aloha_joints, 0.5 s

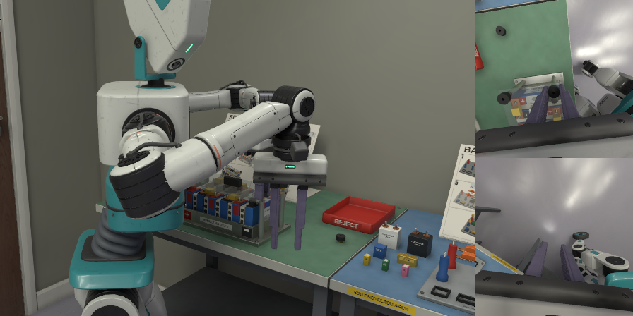R joints 105 95 -83 122 -79 109 -45, 299 -430 1026, 0 0 -100, -96 27 0, 32. L joints 94 21 -85 111 -85 94 45, 362 34 968, 0 0 -100, -71 -71 0, 25. Torso joints 358. Base. Camera 50 -1261 1399, 18 95 -24, 98 -17 3
[1.634, 0.367, -1.491, 1.940, -1.475, 1.645, 0.793, 0.20, 1.836, 1.654, -1.452, 2.137, -1.376, 1.902, -0.787, 0.25, 0.358, 0.000, 0.000, 0.000]

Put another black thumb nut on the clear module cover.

[1.631, 0.368, -1.493, 1.943, -1.480, 1.641, 0.794, 0.30, 1.836, 1.654, -1.452, 2.137, -1.376, 1.902, -0.787, 0.25, 0.358, 0.000, 0.000, 0.000]
